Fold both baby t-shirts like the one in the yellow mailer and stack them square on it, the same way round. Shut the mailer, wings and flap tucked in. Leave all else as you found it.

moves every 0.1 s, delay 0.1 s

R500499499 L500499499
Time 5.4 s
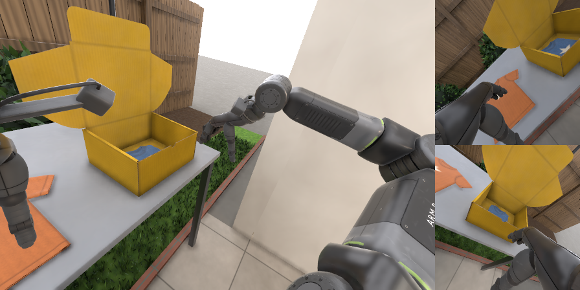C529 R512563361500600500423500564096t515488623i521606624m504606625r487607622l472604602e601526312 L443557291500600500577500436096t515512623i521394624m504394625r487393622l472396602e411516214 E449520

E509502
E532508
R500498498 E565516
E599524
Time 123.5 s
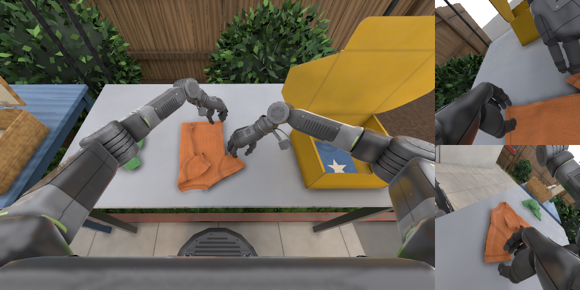C555 R523643340498600500401498485029t515525624i521569625m504569625r487569622l472572609e603581295 L500642383503600501409503460028t515474624i521432625m504431625r488431622l472429609e436585310 E500554

R499508495500494501500 L515510505
R499504496 L509505502
R500500498500499500500 L503501500
R499499499
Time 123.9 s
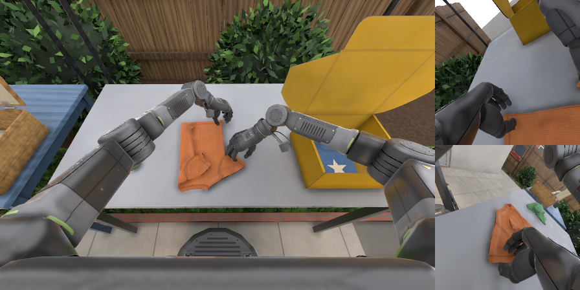C555 R523647338496600499403496478029t515525624i521569625m504569625r487569622l472572609e601583295 L506647385503600501409503460028t515474624i521432625m504431625r488431622l472429609e446584310 E500554

hold
hold
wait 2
L498498499
hold
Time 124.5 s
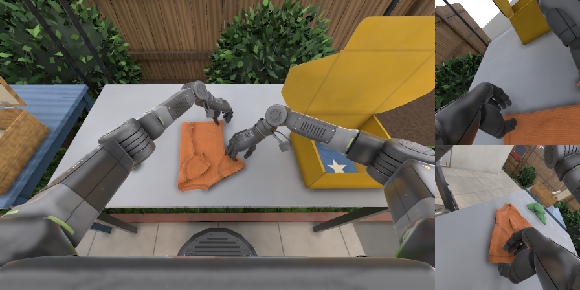C555 R523647339496600499403496477029t515525624i521569625m504569625r487569622l472572609e601583295 L506647386503600502409503460028t515474624i521432625m504431625r488431622l472429609e446584310 E500554

hold
hold
R500501499 L500501498
R500504499 L500504498500501501500
R499506499500500501500 L500506499499501501500
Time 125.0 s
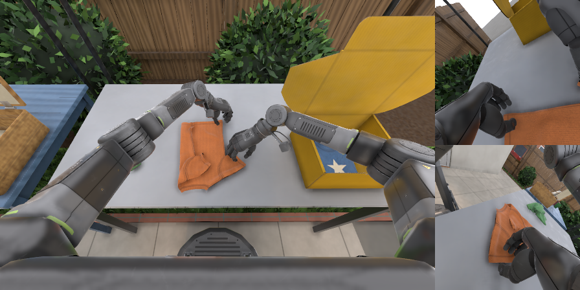C555 R523647339496600499403496477029t515525624i521569625m504569625r487569622l472572609e601583295 L506647386503600502409503459028t515474624i521432625m504431625r488431622l472429609e446584310 E500554

R499507499e498501501 L501507499499501501500
R499507499 L501507499499501502500
R499506500 L500506499499501502500
R499506499 L500505499500501502500
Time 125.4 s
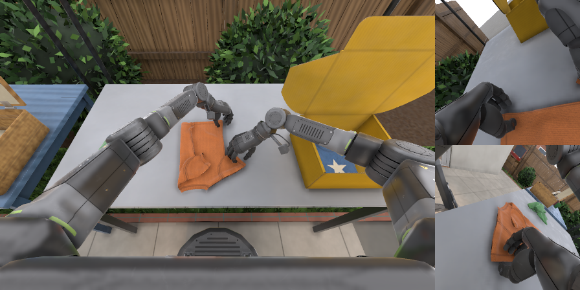C555 R523650338495600499403495477029t515525624i521569625m504569625r487569622l472572609e601584295 L506650385501600500408501461028t515474624i521432625m504431625r488431622l472429609e452583311 E500554

R499505499500500501500 L500505498500501501500
L500502498500501501500
L499501498
Lt501500500
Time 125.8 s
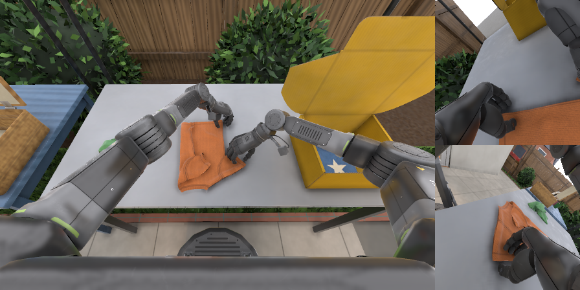C555 R523652339495600499403495477029t515524624i521569625m504569625r487569622l472572609e600585295 L507652386498600500407498462028t514475624i521432625m504431625r488431622l472429609e458581311 E500554

hold
Rt500503500i500498500m500497500r500497500l500497500 Lt501497500i500503500m500502500r500503500l500503500
R498501499t500505500i500496500m500495500r500495500l500495500 L497501499t501495500i500505500m500504500r500505500l500505500e499497501
R497501498r500495500l500495500 L497501498r500505500l500505500e496498501
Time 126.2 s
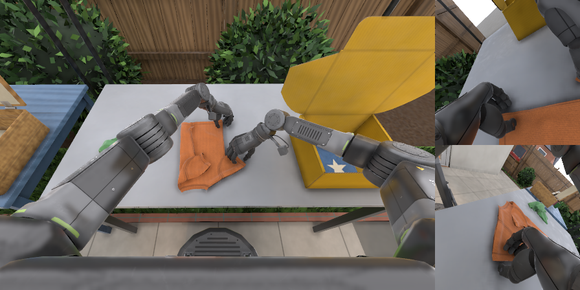C555 R523652339495600499403495477029t515525624i521569625m504569625r487569622l472571609e600585295 L507652386498600499407498463028t515474624i521432625m504432625r488432622l472430609e458580311 E500554

R496501498t500506500i500496500m500495500r500495500l500494500 L495501498t500496500i500505500m500504500r500505500l500505500e493501501
R496501498t500505500i500496500m500495500r500495500l500494500 L496501497t500496500i500505500m500504500r500505500l500505500
R496501498t500505500i500496500m500495500r500495500l500494500 L496501497i500505500m500504500r500505500l500505500
R496502498t500506500i500496500m500495500r500495500l500494500 L496501497t500497500i500506500m500504500r500505500l500505500
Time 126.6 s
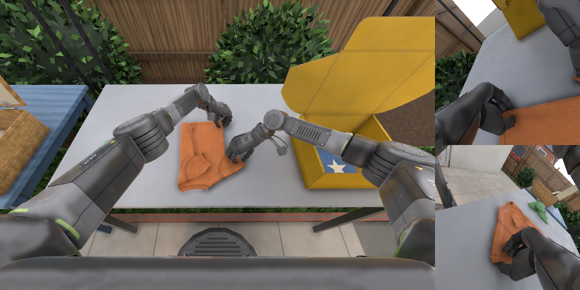C555 R522652339495600499403495477019t515529625i521563625m504562625r487562622l472564609e600585296 L506652386498600500407498463017t515469624i521438626m504437625r488438622l472436609e456580312 E500554

Rt500506500i500496500m500495500r500495500l500494500 L495501498t500496500i500506500m500504500r500505500l500505500
R497502498t499506499i500496500m500495500r500495500l501494500 L496501498i500506499m500504500r500506500l500505500
R496502498t499508499i500496500m500495500r500495500l501494500 L496501497t500497500i500506499m500504500r500506500l500505500
R496502498t500507499i500496500m500495500r500495500l500494500 L496501497t499496500i500505500m500504500r500506500l500505500
